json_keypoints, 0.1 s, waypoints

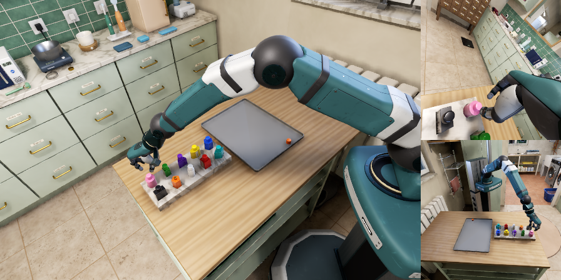R 747 -180 884, 0 -3 -100, 98 -17 0, 12, tips 15 28 124, 15 66 125, 7 43 73. Base. Camera 438 335 1550, 9 -69 -72, -100 -4 -9
{"arm": {"points": [747.2, -176.7, 1004.0, 730.7, -177.4, 884.0, 762.5, -183.0, 884.0], "thumb": [15.0, 27.5, 123.8], "index": [15.4, 66.2, 125.5], "middle": [6.5, 43.4, 72.8]}, "base": [0.0, 0.0, 0.000]}

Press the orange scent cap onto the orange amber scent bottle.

{"arm": {"points": [747.4, -176.4, 1003.7, 731.1, -177.3, 883.8, 762.3, -183.0, 883.7], "thumb": [15.2, 28.0, 123.9], "index": [14.5, 65.7, 125.4], "middle": [6.5, 43.8, 72.8]}, "base": [0.2, 0.0, 0.000]}
